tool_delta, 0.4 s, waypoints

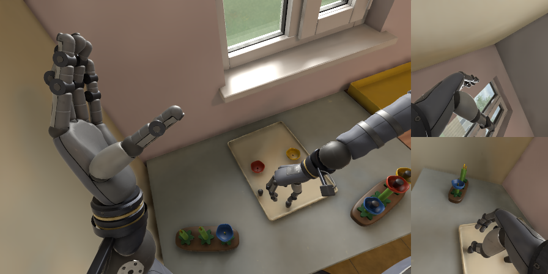R 129 732 295, -8 97 -23, -96 -1 27, 29, tips 15 25 124, 24 69 125, 6 69 125, -10 40 66, -21 39 59. L -105 129 179, 66 -59 45, 75 55 -38, 96, tips 15 12 123, 21 -106 124, 4 -106 125, -13 -107 122, -28 -104 102. Camera 811, -13 78 61, 99 17 0

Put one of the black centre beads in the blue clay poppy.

R483478501501499499501t500500501i500500500m500500500r500500500l500500500 L500500499500500500500
